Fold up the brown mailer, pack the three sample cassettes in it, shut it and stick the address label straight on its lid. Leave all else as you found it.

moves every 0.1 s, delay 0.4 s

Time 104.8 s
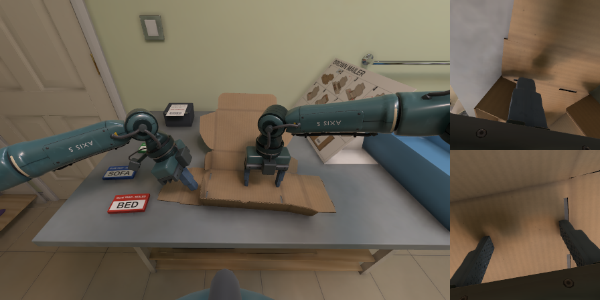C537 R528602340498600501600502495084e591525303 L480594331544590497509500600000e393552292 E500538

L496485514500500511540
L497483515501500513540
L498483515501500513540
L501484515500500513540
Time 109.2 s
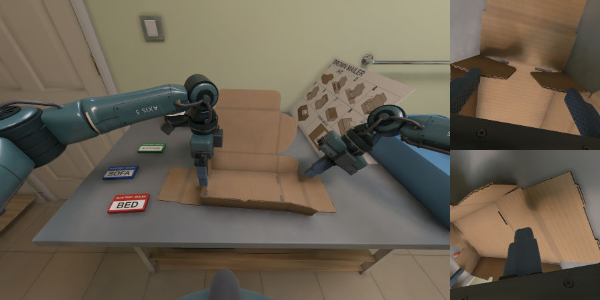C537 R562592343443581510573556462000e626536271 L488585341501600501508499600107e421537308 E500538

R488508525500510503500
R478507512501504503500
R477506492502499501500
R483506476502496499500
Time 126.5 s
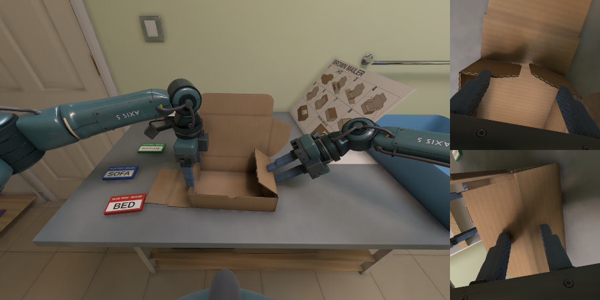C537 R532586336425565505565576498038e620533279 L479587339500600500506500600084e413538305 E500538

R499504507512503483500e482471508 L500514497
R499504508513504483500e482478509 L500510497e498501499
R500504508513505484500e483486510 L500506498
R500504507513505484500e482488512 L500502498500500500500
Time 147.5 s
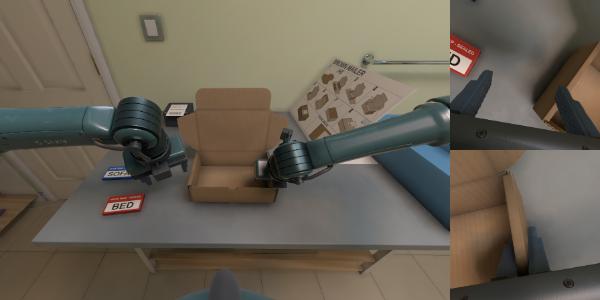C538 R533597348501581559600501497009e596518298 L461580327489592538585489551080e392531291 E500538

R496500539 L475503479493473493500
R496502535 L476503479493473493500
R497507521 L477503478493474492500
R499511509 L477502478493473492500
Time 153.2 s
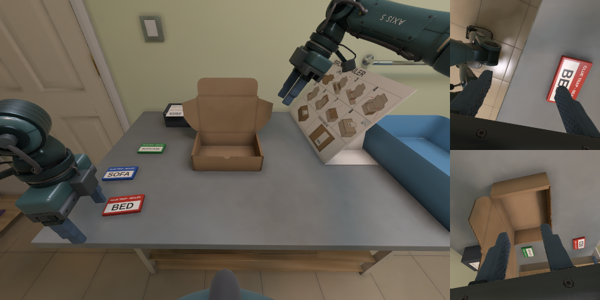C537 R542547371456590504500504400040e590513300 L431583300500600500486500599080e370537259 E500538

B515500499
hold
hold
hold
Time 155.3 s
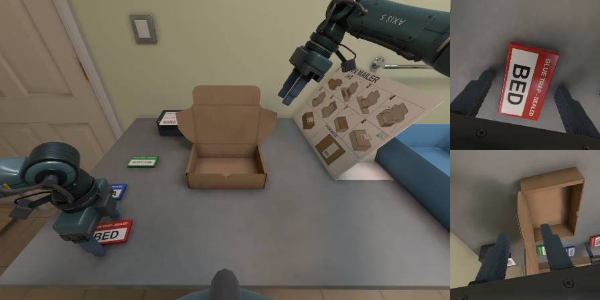C538 R542547371456590504499504400040e590513299 L432601302500600500486500599070e370542259 E500538

L508457506500501500490
L516466512499501500490e510486524
L527479520499501500500
L537490526500502500500
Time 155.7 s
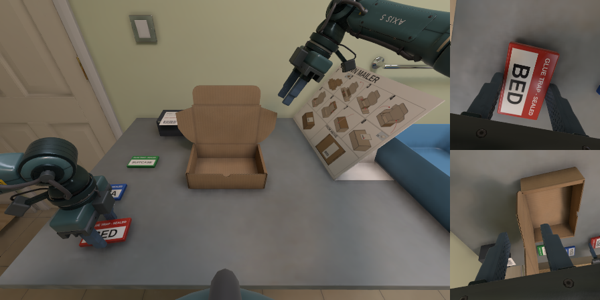C538 R542547371456590504500504400040e590513299 L432594302500600500485500599054e370540260 E500538

L542497530501503500500
L543499531501503500500
L544499531
L544499531500502499500
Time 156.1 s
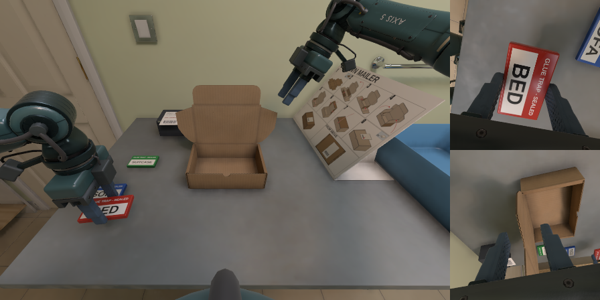C538 R542547371456590504499504400040e589513299 L441581309500600499487501599054e378535275 E500538

L544500531501503499500
L544500532501503500500
L544499532501503500500
L544499532501503500500
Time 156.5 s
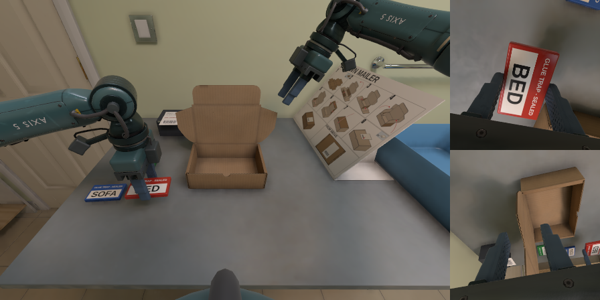C538 R542547371456590504499504400040e589513299 L461580323500600499491501600054e395534294 E500538

L544499532501502500500e548494517
L542500531501502499500
L539505529501503499500
L533513524
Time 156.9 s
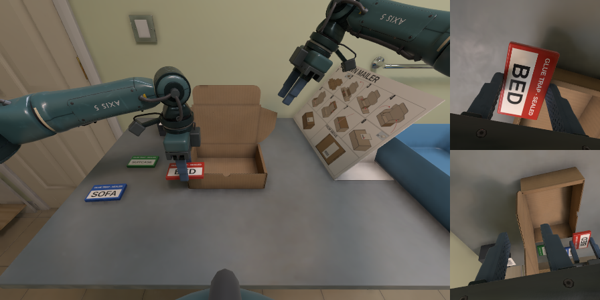C538 R542547371456590504499504400040e589513299 L480580336500600499496501600054e416533306 E500538

L519530515501501500500
L506544506
L500543502
L499532500
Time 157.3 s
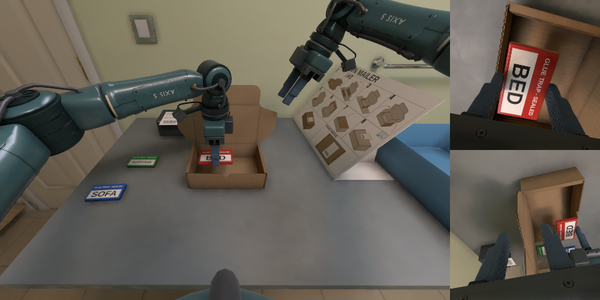C538 R542547371456590504499504400040e589513299 L499581349500600499499501600054e437533311 E500538

L499516500
L499505500
hold
hold
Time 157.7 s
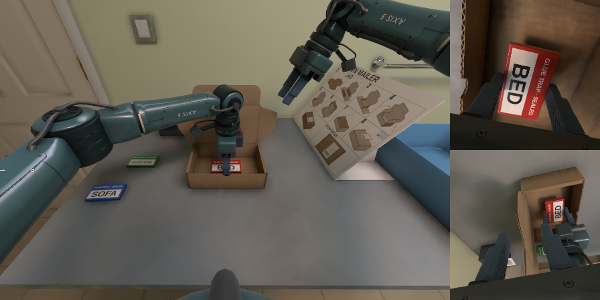C538 R542547371456590504499504400040e589513299 L502597352500600500500500600054e439541311 E500538

L500501500500501500526
L500497499
L500479499
L500459500
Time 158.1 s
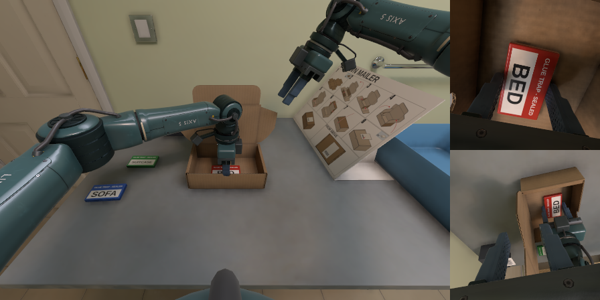C538 R542547371456590504499504400040e589513299 L502600352500600500500500600054e439542311 E500538

L497454499
L491460498
L477475495500499500500
L463491492
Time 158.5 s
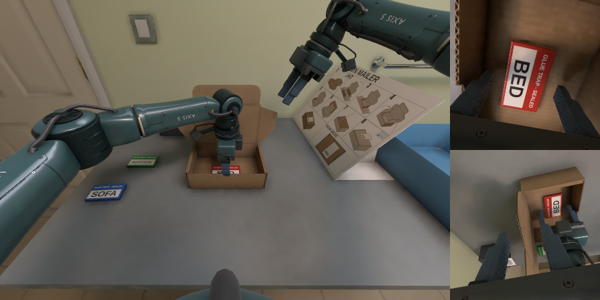C538 R542547371456590504499504400040e589513299 L502591351500600500501500600080e438537311 E500538

L454499490
L451502489499499500500
L451503489
L452503489499499501500
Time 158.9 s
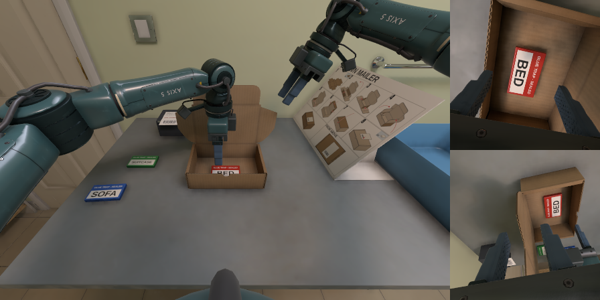C538 R542547371456590504499504400040e589513299 L492579349500600501500499600080e429532309 E500538

L452503489500498501500
L451503489
L452503489499499500500
L452503489499499500500
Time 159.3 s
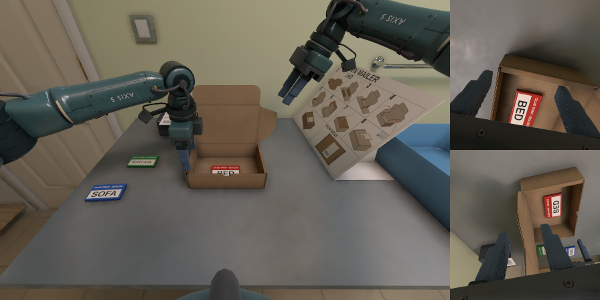C538 R542547371456590504500504400040e589513299 L470580344500600500499500600080e409533303 E500538

L452503489
L451502489500499500500
L451503489e472500467
L451503488499499500500
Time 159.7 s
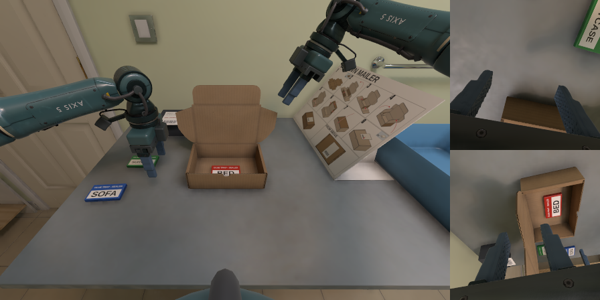C538 R542547371456590504500504400040e589513299 L448581339500600500497500600080e392535291 E500538

L451502489499498500500
L455502490
L473502494
L492501498
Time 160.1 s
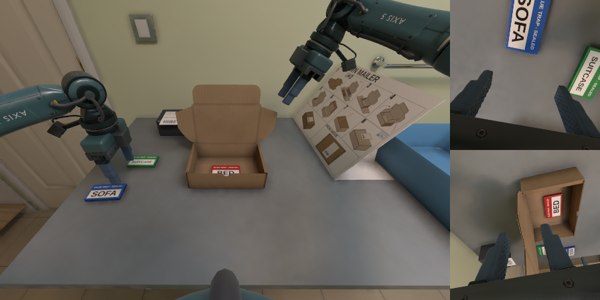C538 R542547371456590504499504400040e589513299 L427582334501600500495500600080e379536277 E500538

L500500500
hold
L500503500
L502520501
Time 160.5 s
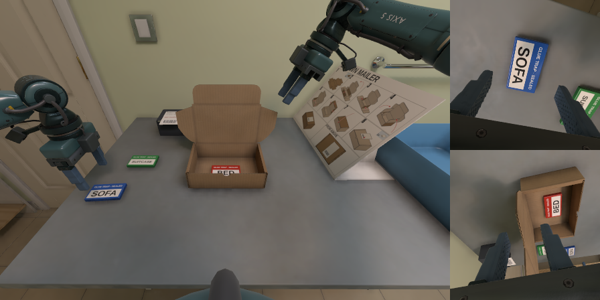C538 R542547371456590504499504400040e589513299 L414583332501600500494500600080e374537269 E500538

L503538502500499501500
L502541501
L500532500
L500518500
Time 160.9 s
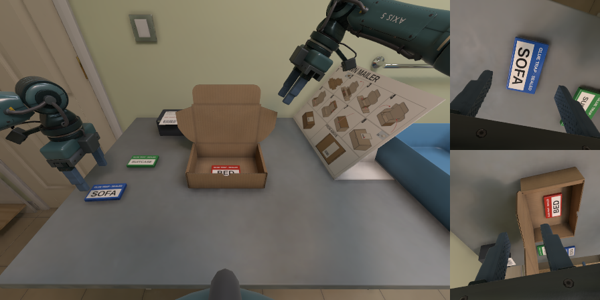C538 R542547371456590504499504400040e589513299 L414586332500600500494500600080e374538269 E500538

L500506500
hold
hold
L500499500500500499460
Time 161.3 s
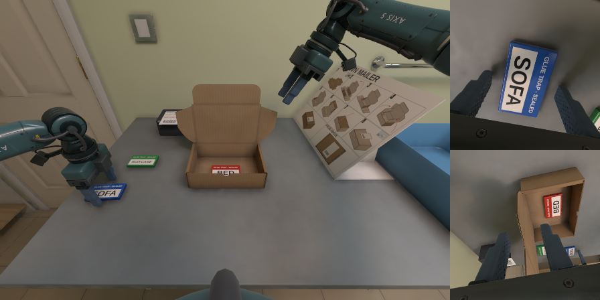C538 R542547371456590504499504400040e589513299 L415601332499600500493500600080e375542269 E500538

L500499500500500499460
L500500500500500500460
L500496500500500500460
L500477500500500500460
L502457500500500500460e501485500
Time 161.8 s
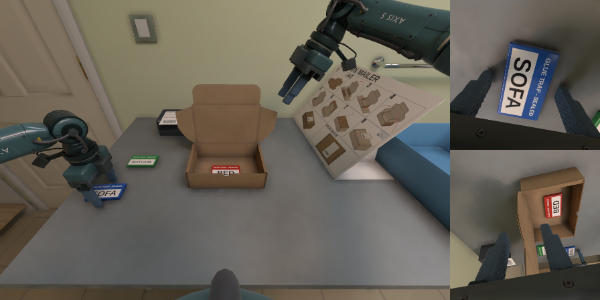C538 R542547371456590504499504400040e589513299 L415600332500600500493500600075e374542269 E500538

L510456502500501500490
L520466505500501500490
L533479508500500500490
L544490510500501500500
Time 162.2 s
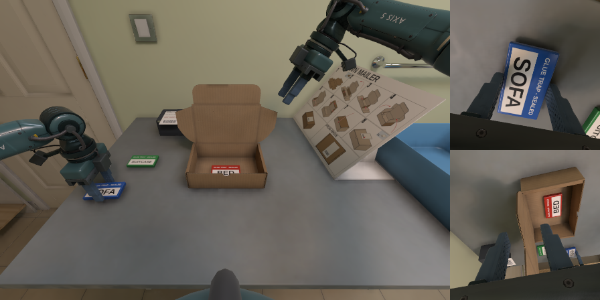C538 R542547371456590504500504400040e589513299 L415594332500600500493500600054e374539269 E500538

L550496511
L552499512500501500500
L552499512e532493533
L552499512500501500500
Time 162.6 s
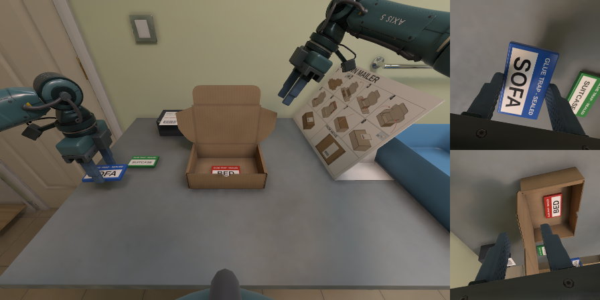C538 R542547371456590504500504400040e590513299 L426581335500600500494500600054e381536279 E500538

L553499512501502500500
L552499512
L553499512501501499500
L553499512500501499500
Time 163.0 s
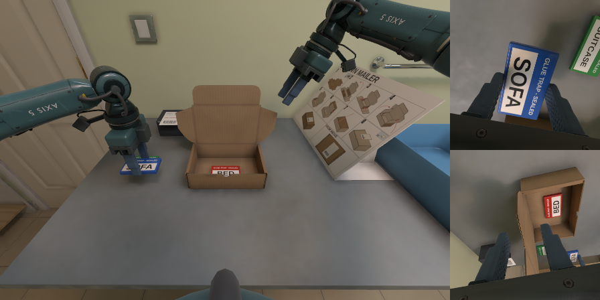C538 R542547371456590504499504400040e590513299 L449580340500600500496500600054e395534294 E500538

L553499512500502500500
L552499512
L549501511501501500500
L545506510501501499500
